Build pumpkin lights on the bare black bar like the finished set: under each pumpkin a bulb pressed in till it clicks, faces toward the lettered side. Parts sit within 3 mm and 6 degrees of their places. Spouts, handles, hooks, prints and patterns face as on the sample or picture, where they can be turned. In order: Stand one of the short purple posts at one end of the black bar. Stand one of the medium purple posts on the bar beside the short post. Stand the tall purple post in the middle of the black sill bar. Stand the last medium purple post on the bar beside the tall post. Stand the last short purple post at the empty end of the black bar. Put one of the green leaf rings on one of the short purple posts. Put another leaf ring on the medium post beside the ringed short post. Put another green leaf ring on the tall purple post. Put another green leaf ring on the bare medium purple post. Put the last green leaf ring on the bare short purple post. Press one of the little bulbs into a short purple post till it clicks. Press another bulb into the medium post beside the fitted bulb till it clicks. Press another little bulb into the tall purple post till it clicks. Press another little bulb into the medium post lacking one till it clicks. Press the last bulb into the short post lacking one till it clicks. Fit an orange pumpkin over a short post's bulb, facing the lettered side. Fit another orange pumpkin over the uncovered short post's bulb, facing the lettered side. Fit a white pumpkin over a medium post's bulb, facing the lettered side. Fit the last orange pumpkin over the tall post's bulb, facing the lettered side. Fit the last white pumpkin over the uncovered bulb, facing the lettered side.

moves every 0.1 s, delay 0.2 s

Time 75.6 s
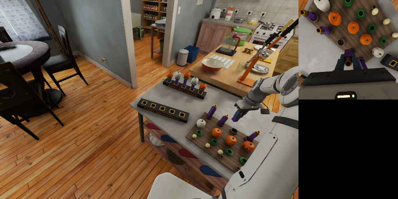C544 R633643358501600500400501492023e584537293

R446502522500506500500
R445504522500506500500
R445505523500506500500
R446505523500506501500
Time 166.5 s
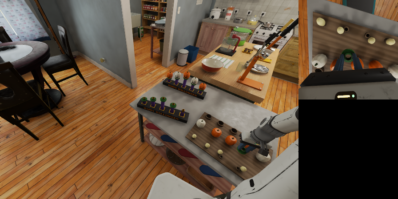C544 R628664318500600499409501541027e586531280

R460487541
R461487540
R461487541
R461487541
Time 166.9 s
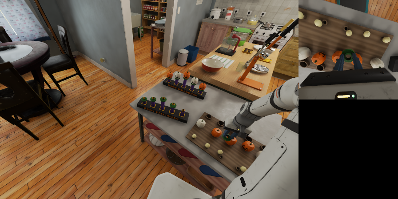C544 R612658335500600500409501541027e577530285

R460487540
R461487540
R461487541
R461488541
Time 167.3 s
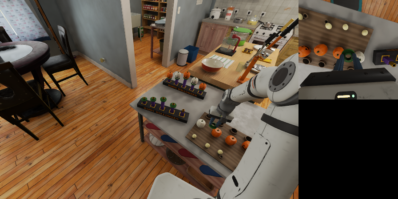C544 R597653352500600500409500541027e569531291

R460489541
R460491540
R460495541
R462502540
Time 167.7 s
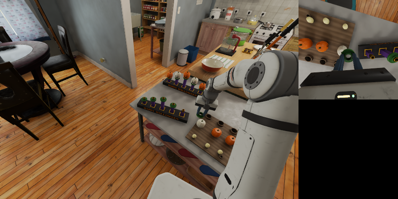C544 R579648371500600500409500541027e562534298

R468514533
R477524524
R488525512501500501500
R496519504
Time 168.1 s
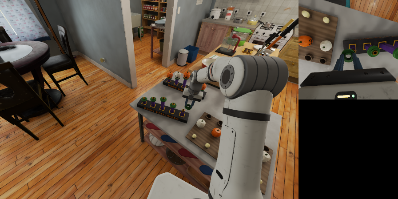C544 R566651383500600499409500541027e557542308

R500510500
hold
hold
hold
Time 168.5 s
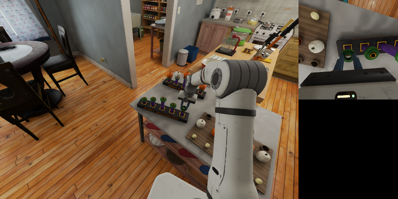C544 R564658386499600500409499541027e556544311

hold
hold
R501504499
R501510499
R501514500
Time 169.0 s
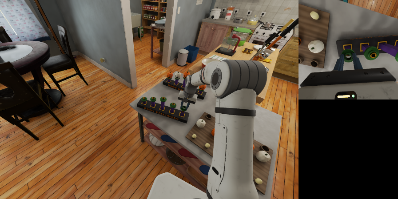C544 R564658386499600500409499541027e556544311

R500515500
R500514500
R500512500
R500506500
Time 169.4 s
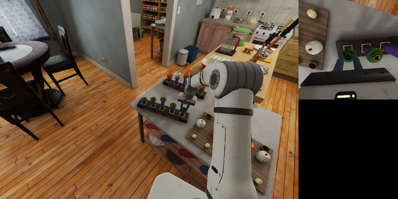C544 R565664385499600500409499541027e557547314

R500502499
hold
hold
R500501500499500500510
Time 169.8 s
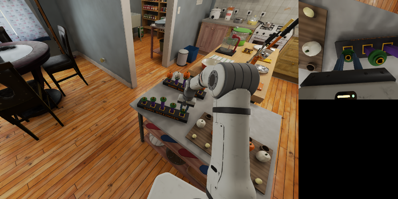C544 R565666386499600500409499541027e557548314

R500501500499500500508
hold
R499501499
R499497499
R500490499
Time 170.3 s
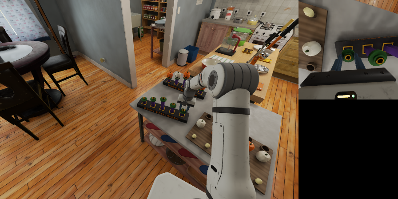C544 R565666386500600500409500541035e557548315

R502482493500500500503
R505477482
R508480467
R512489455
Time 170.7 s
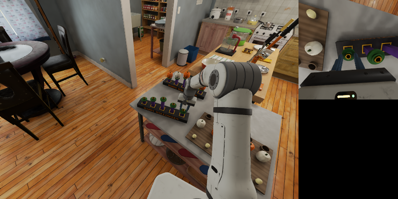C544 R565661384500600500409500541035e557543310

R514499449
R514504447500500500500
R513508447
R514511447
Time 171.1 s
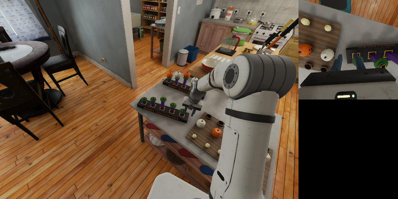C544 R570658366499600500409500541038e559534298

R512517453
R510524463
R506526477
R503522490
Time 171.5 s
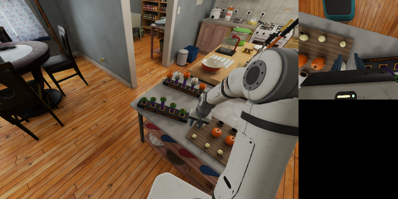C544 R575663346499600500409499541038e562530292

R501513498
hold
R500501500
hold
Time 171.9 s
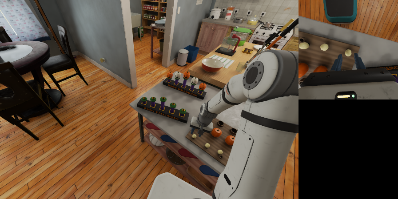C544 R576671341500600500409500541038e563532295

hold
R500503500
R500508499
R500515500
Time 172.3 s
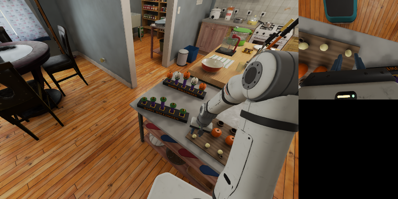C544 R576672341500600500409500541038e564533296

R500519500
R500516500
R499510500
R499504500
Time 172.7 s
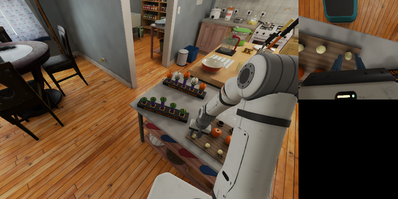C544 R576679341500600500409500541038e565536300

R500502500
hold
R500500500501500500462
hold
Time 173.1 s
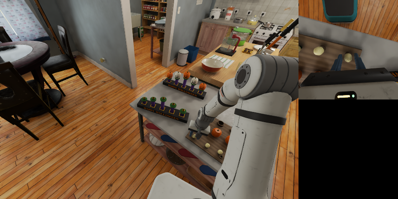C544 R576679341500600500409500541038e565537302

hold
hold
hold
hold
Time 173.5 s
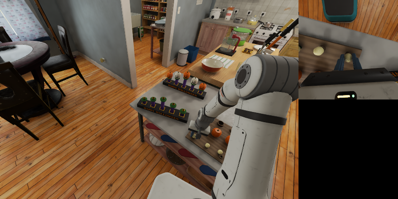C544 R576679341500600501409499541022e565537301

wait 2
R500492499
R499482501
R491471509
R480466518
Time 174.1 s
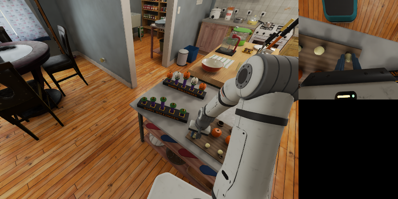C544 R575676341500600501409499541022e564535299

R469467527
R464473532
R461479535
R459482537500500501500
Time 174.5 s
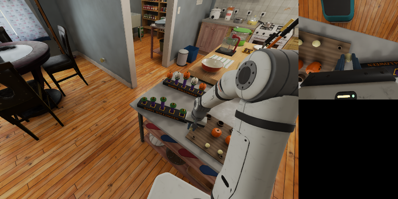C544 R565663351500600501409500541022e557531295

R458485537
R458486537
R459487537501500501500
R459486537
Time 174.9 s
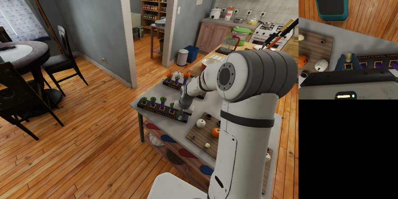C544 R548657366500600500409500541022e549534299

R459486537501500502500
R458487537
R459487537
R459486537
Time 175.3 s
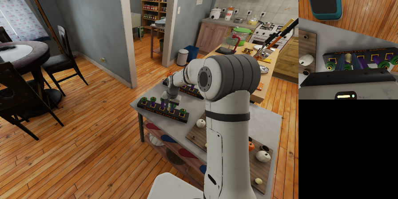C544 R531651382498600501409498541022e541539306

R459486537501500501500
R458488538
R458490538
R458493538501500501500
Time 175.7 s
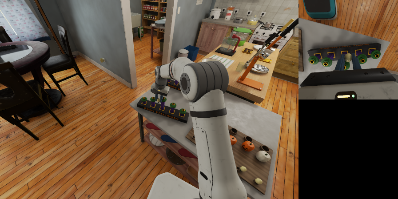C544 R515646397497600501409497541022e533548314

R458499537
R460506536
R468520529
R479530520
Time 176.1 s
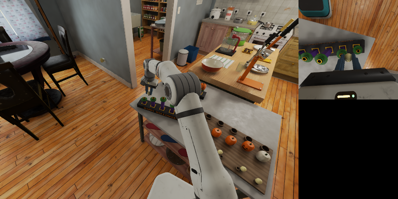C544 R498645413497600502409497541022e524566325

R490528509
R497518503
R500508500
hold
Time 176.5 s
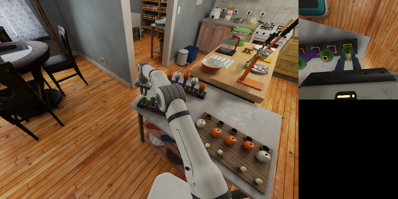C544 R492655418497600502409496541022e521578329

hold
R500500500
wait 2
R500504500
R500509500
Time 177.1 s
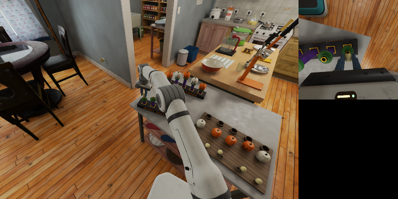C544 R492656418497600502409496541022e521578330

R500515500
R500516500
R500517500
R500517500
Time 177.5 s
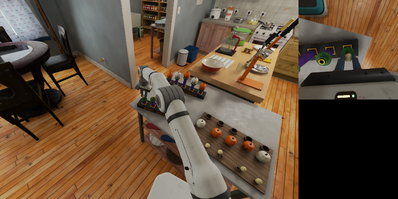C544 R492661418497600502409496541022e521580330

R500522500
R500526500
hold
hold
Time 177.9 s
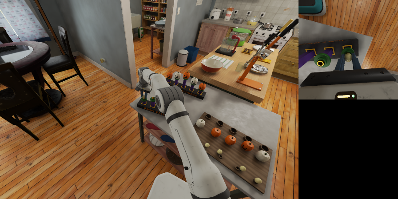C544 R492662419497600503409496541022e520581332

hold
R499510500
R499498500
R499495500
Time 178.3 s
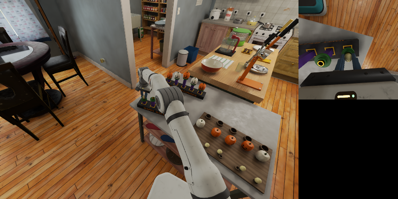C544 R492662419497600503409496541022e520581332

hold
R500495500
hold
hold
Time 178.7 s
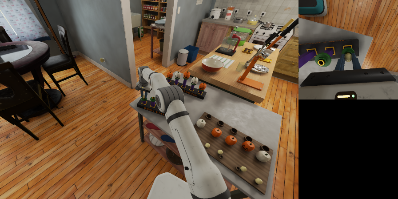C544 R492661418497600502409496541022e521580330

hold
R499502500
R499506500
hold
hold
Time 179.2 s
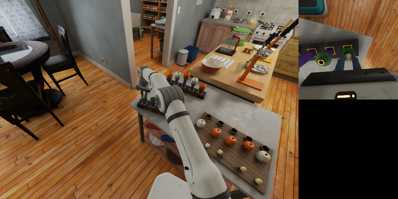C544 R492661418497600502409496541022e520581331

hold
R499503500
R499503500500500501512
hold
hold
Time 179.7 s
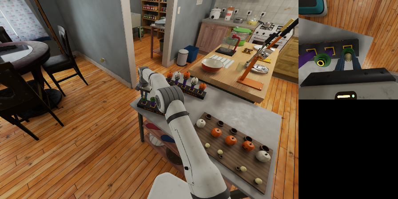C544 R492662418497600502409496541022e520581331

R500501500
R501498500
R500492500
R500483499
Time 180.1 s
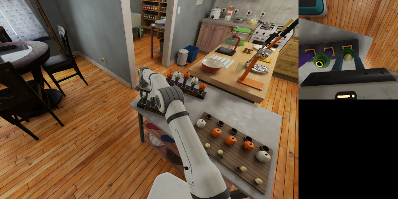C544 R492662418496600502409496541034e521581331

R504470496
R510463491500500500504
R522467480
R533478469
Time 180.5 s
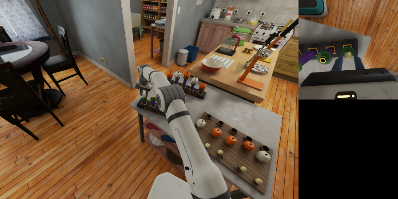C544 R493654417496600502409496541034e522574328

R541489463
R543497462499500499500
R542503462
R542506461
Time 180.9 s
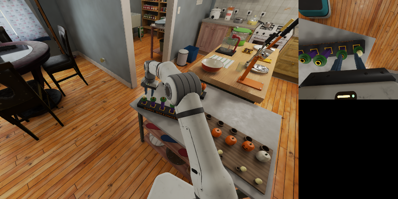C544 R507646405496600503409495541038e531553318

R542507461
R542507462499500499500
R542507462
R542507462
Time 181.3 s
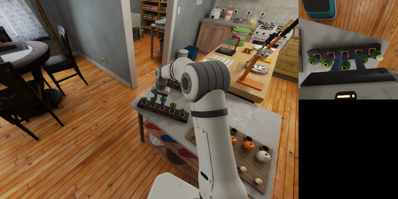C544 R526649387497600502409496541038e539541308

R542507461500500499500
R542507462
R541507462
R542507462499500499500
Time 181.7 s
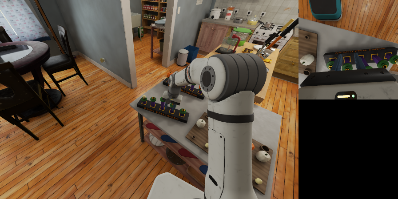C544 R541651373498600502409497541038e547534299

R542507462
R542507462
R541508462499500499500
R541508462
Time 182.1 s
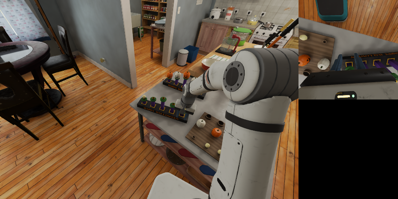C544 R558654357498600501409498541038e554529291

R541508462
R542509463500500499500
R542512463
R540515464
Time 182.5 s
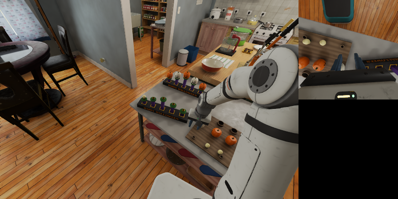C544 R574658342499600501409498541038e561526285

R534520469499500499500
R526525476
R514524487
R505518495
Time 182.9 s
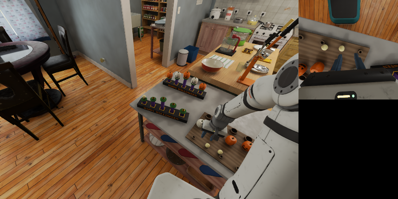C544 R589665328499600501409499541038e570527285

R501509499
hold
R500500500
hold
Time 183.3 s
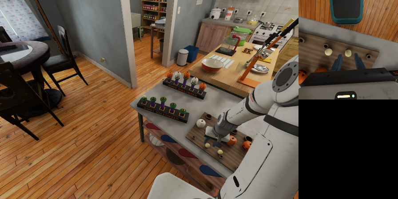C544 R592671325500600500409500541038e573530287

hold
R500508500
R500517500
R500521500
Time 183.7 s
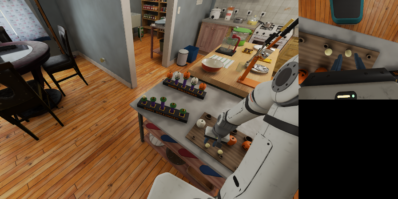C544 R592672326500600500409500541038e573530289

R500518501
R500510500
hold
R500500500
